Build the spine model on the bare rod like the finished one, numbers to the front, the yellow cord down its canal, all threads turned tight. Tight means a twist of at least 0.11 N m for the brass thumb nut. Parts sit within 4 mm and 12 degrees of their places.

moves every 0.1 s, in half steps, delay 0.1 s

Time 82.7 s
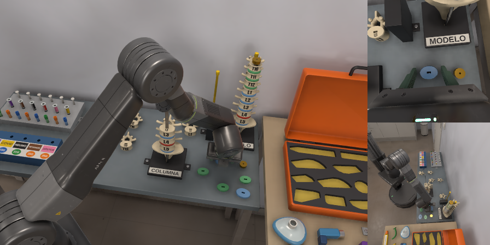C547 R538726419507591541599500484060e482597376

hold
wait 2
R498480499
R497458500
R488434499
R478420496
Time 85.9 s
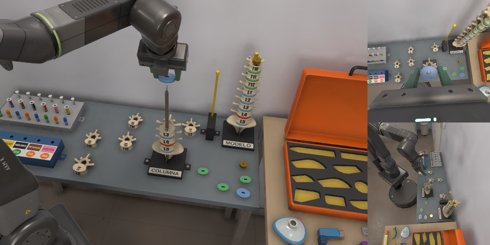C547 R490632415507591542599500484047e417556332

hold
hold
R498500499
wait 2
R498510499500498500500
R497522498
R498524499
R498520499
R498520499
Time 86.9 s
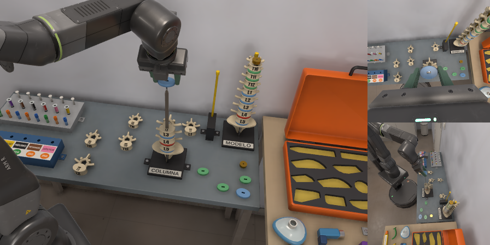C547 R490635415507591542599500485047e418556333

R500522500
R501534498506500499500
R500546497511500499500
R498560499520500497500
R498574499525500497500
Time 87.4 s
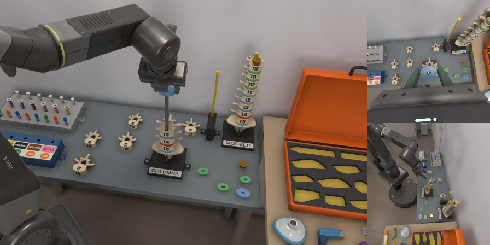C547 R490644415507589546599500485047e419556334

R500586497521500496500
R500592497514500498500
R498586499
R500576500501500498500
R498560499
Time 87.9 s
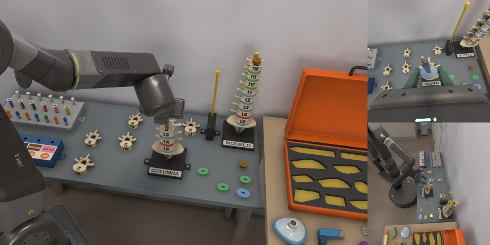C547 R490667415509580559599501485047e427558341

R498544499
R498526499
R500514500500500500512
hold
hold
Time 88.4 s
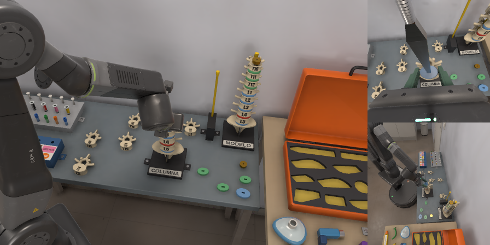C547 R490678415509580559599500485047e434560347

hold
hold
hold
hold
hold
R496494482
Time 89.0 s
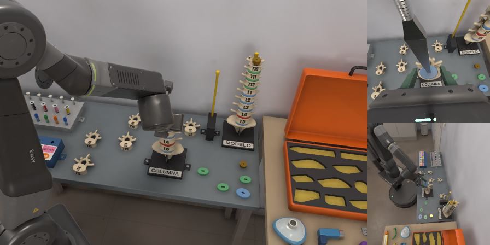C547 R490679415509580559599500485059e434560347

R492490464
R483488449499500502500
R471494445495500504500
R445514463485502506500
R419538488477502510503
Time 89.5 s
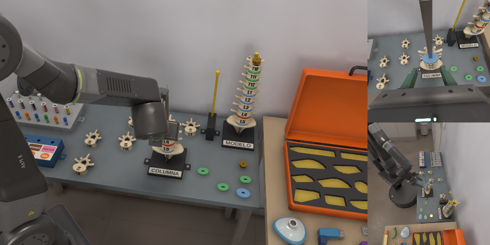C547 R485677404508582557599501485059e429558340

R408552502473502512500
R407556506473502512500
R405556508471502511500
R407554506470502510500
R406552504470502510500
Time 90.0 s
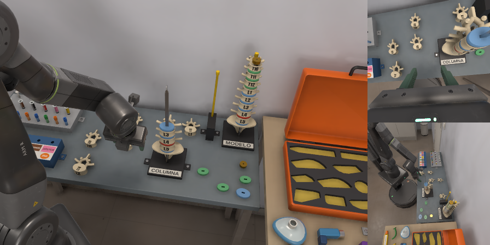C547 R459692405500594533598506482062e424558347

R406554501468504508500
R408552502468504506500
R408550502468506506500
R410548502469508504500
R416544504470508502500
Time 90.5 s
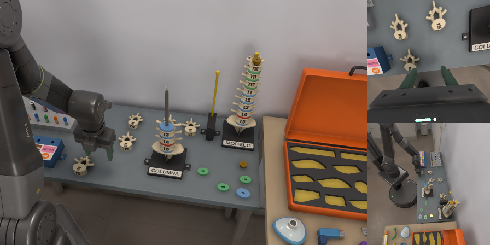C547 R434706405496600503597505476062e418563366

R429536504476506502500
R443528502483506502500
R460518502488504503500
R474512500492502501500
R488506499496502502500
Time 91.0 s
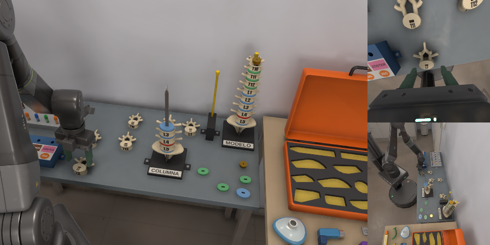C547 R418715406495599484596500471062e408571381

hold
hold
R500498500
hold
hold
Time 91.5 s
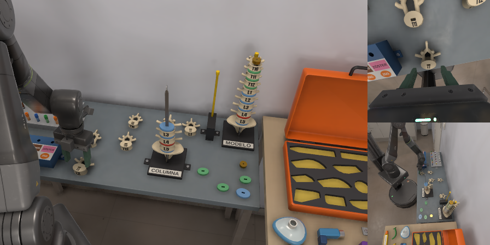C547 R416715406495598483596500471062e407572383

hold
hold
hold
R504500498
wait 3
R500520497
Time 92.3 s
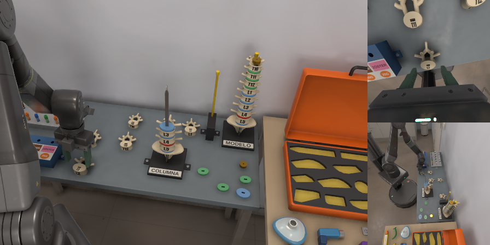C547 R417715406495598483596500471062e407572383

R500542497
R500546497
R501538498500502500500
R501524498
R501512498
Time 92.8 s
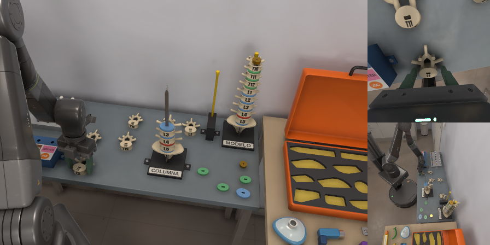C547 R417725406495598483595500470062e406578392

R500506497
hold
hold
R501498498500500500480
hold
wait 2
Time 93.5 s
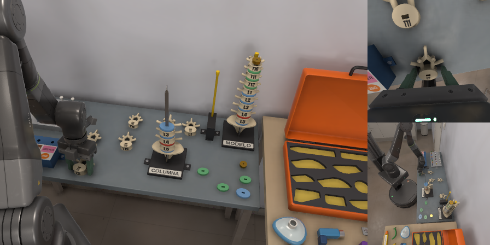C547 R417726406495598483595500470062e406579394

hold
hold
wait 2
R500480500
R503458500
R517440501500498500500
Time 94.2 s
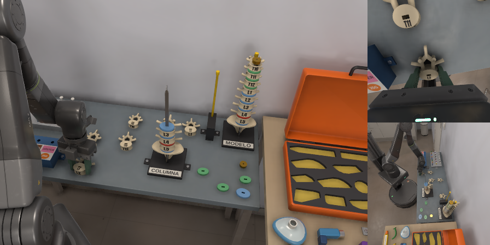C547 R417725406495598483595500470046e406578392

R534428506
R548420509500498500500
R555418510498496499500
R560418511498496499500
R561418512498496499500
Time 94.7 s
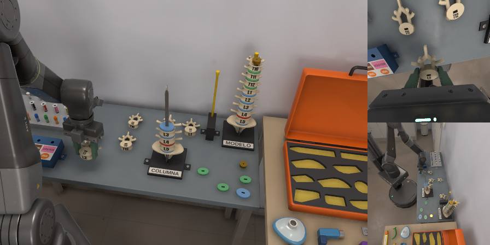C547 R427705408495598483596500472046e413567375

R563420510
R563420510498498499500
R561418512500496500500
R560418511500496500500
R560418511
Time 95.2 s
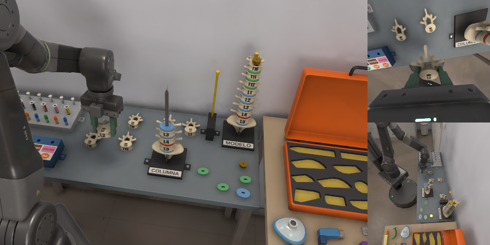C547 R444682412495598482597500475046e419561360

R560418511498498499500
R557416511
R555416510501496498500
R555416507
R555414507
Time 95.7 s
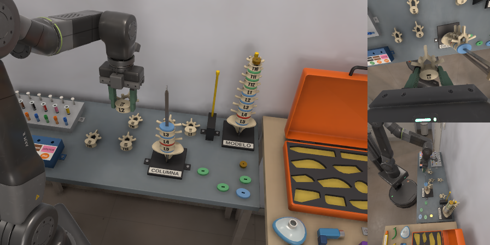C547 R460659416496598482597500478046e422560354

R560416508500498500500
R564422506500496500500
R566434503500496500500
R568446500500496500500
R562460498500494500500
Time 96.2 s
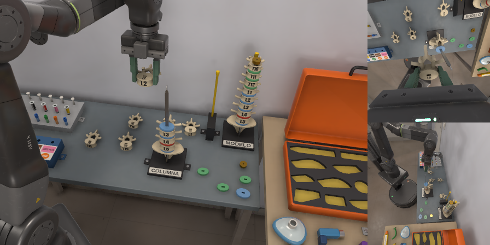C547 R477637418497598483598500480046e426560354

R552472497501494498500
R538484496501496498500
R525492497500498500500
R512496497
hold
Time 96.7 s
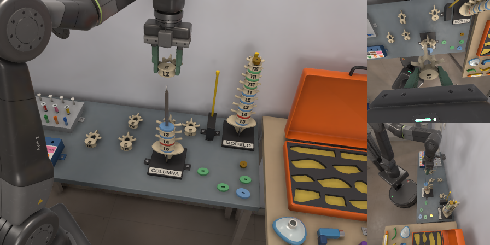C547 R490630418497598483599500484046e432562358

R498498499
hold
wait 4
R497498498
hold
hold
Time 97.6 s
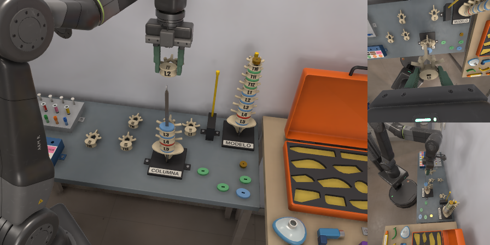C547 R491630418497598483599500484046e432562358

hold
R497510488
R493520480501502498500
R494522478503504500500
R495522481
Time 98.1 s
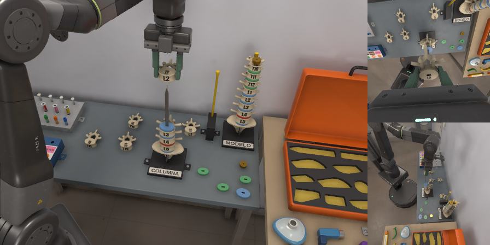C547 R490633415497599483599500483046e431562357

R496520489
R498516496
R498520499
R498524499503500500500
R500526500510500497500
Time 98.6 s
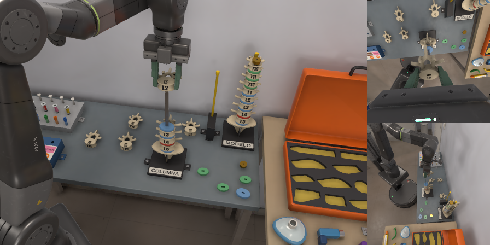C547 R489639414497599484598500483046e431561356

R500524500521500496500
R500522500529500495500
R500522500533500493500
R500522500533500493500
R498520499533500493500
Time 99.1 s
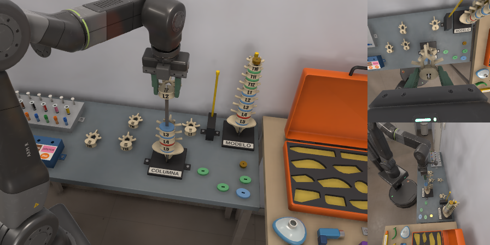C547 R490646414501600508598500483047e427559348

R498520499533500493500
R498522499535500494500
R498522499534498496500
R498522499532498494500
R498522499533500493500
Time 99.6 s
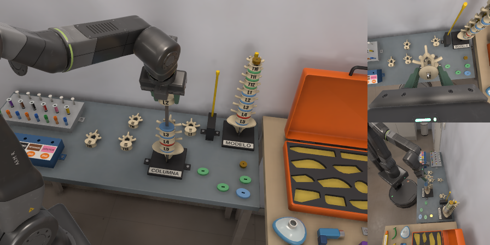C547 R490652415507591540599501483047e422557338

R498524499532500494500
R498540499524500495500
R500556497515500497500
R500566497508500499500
R498568499
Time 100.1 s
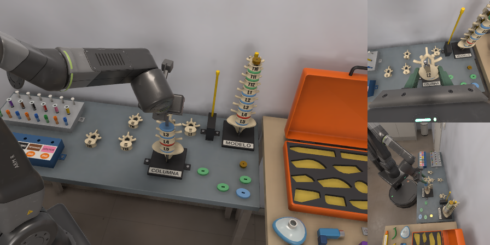C547 R490663415511579560598500482047e423557337

R497558498
R497544498
R498528499
R500514497500500500512
hold
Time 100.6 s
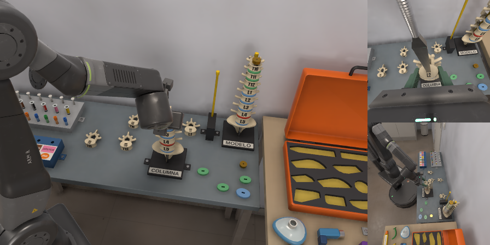C547 R490676415511579561598500482046e431559345

hold
hold
R498500499
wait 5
R499500502
hold
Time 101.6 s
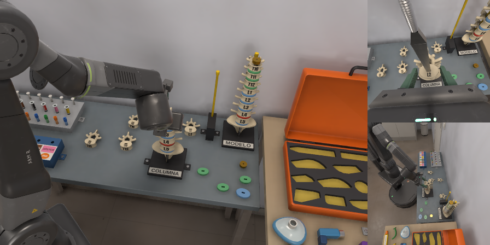C547 R490676415511579561598500482058e432559345

R500498500
hold
hold
R496496482
R494490465
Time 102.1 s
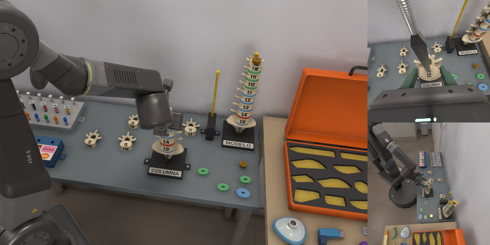C547 R490676415511579561598500482058e432559345

R495488451
R504492442497500500500
R533514447494502501500
R565540459493504502504
R580554471493506502500
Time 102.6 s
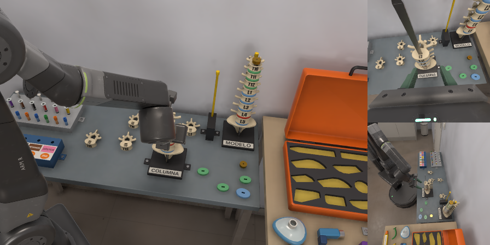C547 R494677401511580559598500481058e431558340

R584556476492506501500
R585556477492506501500
R585556477492506501500
R583556478492504501500
R583554478492504501500
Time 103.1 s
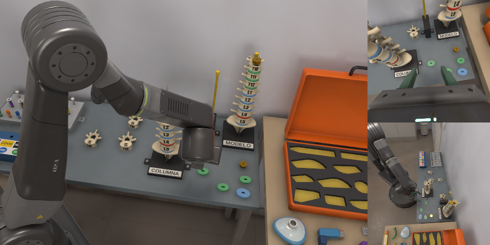C547 R518693395512585552597501476062e454567349

R585554477492506501500
R583554478492506501500
R580550478492506501500
R574546479492506501500
R562538482492506501500
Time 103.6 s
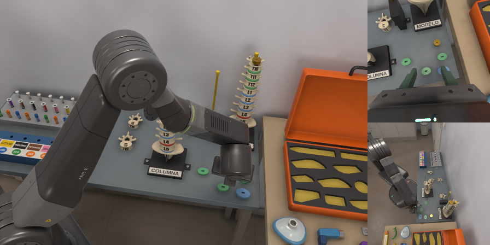C547 R542708390512589545596501472062e476580354

R549530485493504500500
R533522490496502499500
R522514494498502499500
R511506496
R501500498
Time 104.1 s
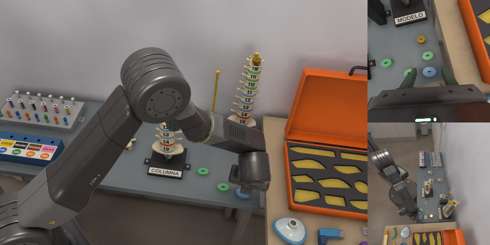C547 R553715387513591540595500469062e486589355

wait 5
R497498500
hold
hold
R496520499
R494540501
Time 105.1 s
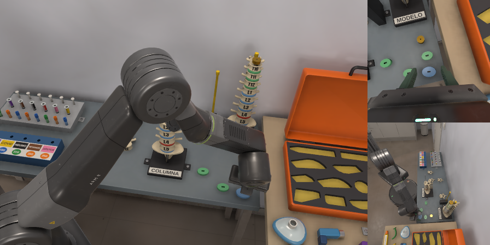C547 R553716387513591540595500469062e486589355

R496544499
R497536500
R498526499
R498512499
R497504500
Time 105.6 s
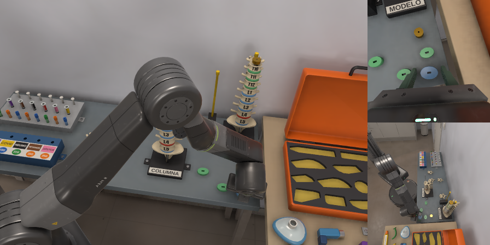C547 R552726387513591540595500469062e491595357

hold
hold
R498498499500500500481
hold
hold
hold
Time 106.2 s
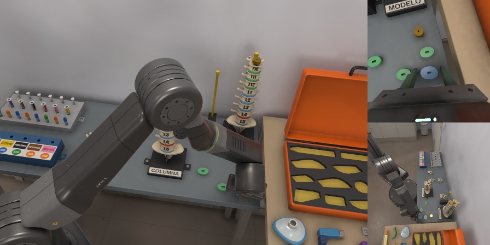C547 R552726387513591540595500469048e491596357

hold
hold
R497478500
R496454502
R481432508
R465420516500498500500
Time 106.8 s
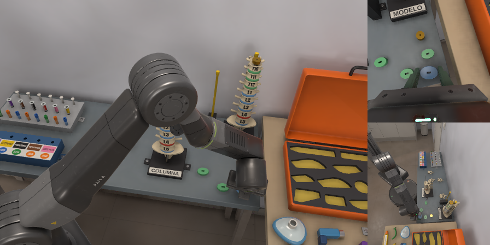C547 R552720387513591540595500469047e489593356

R453412522500496500500
R445410526499496502500
R442410526500496503500
R442410526502496501500
R442410526502496501500
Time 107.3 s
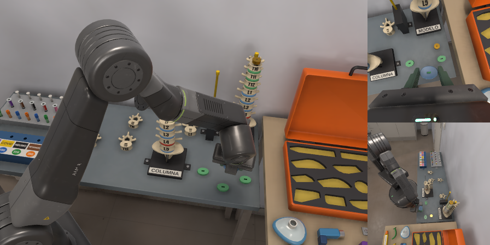C547 R538696393511591541596500472047e470576354

R443410525500496500500
R445410526500496500500
R446408524502496501500
R447408523502496501500
R446408521500496503500
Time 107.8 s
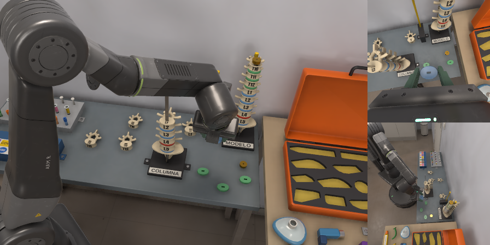C547 R523670400510590542597501475047e448564349

R449406521499496502500
R450406519
R447408523500496500500
R443412525
R438422528500496500500
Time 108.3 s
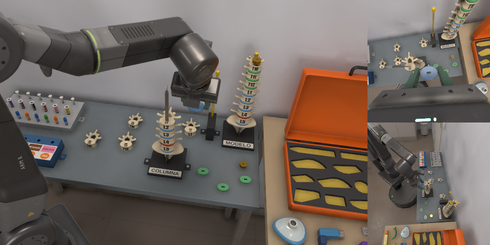C547 R508645406508591541598501478047e429558340

R436436531500494500500
R440456532500492500500
R448474528500494500500
R462488524501496498500
R473496515501496498500
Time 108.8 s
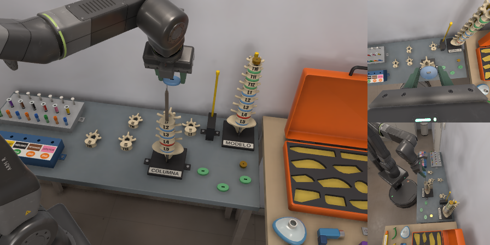C547 R492632414507591541599500483047e419556333

R488498506
hold
R500500500
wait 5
R501500498
hold
